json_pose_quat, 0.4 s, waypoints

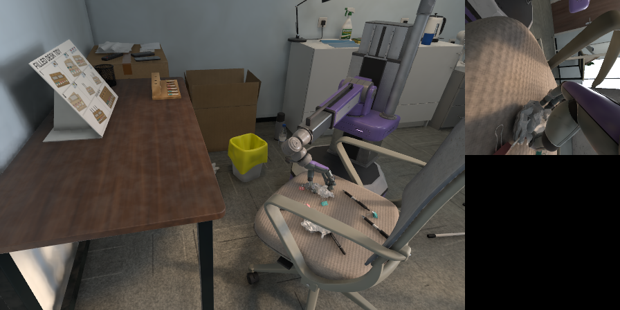R 627 188 486, 29 57 -77, -89 45 0, 51, tips 15 13 122, 20 82 123, 4 77 123, -12 80 120, -28 86 105. Base. Camera 1574 589 1229, -60 -61 -52, -72 69 3
{"arm": {"position": [0.627, 0.188, 0.486], "rotation": [0.290, -0.491, 0.801, 0.180], "gripper": 0.051, "thumb": [0.015, 0.013, 0.122], "index": [0.020, 0.082, 0.123], "middle": [0.004, 0.077, 0.123], "ring": [-0.012, 0.080, 0.120], "little": [-0.028, 0.086, 0.105]}, "base": [0.000, 0.000, 0.000]}

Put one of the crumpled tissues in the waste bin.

{"arm": {"position": [0.628, 0.188, 0.485], "rotation": [0.291, -0.492, 0.801, 0.178], "gripper": 0.039, "thumb": [0.015, 0.018, 0.122], "index": [0.021, 0.074, 0.123], "middle": [0.004, 0.069, 0.123], "ring": [-0.012, 0.071, 0.120], "little": [-0.028, 0.084, 0.106]}}
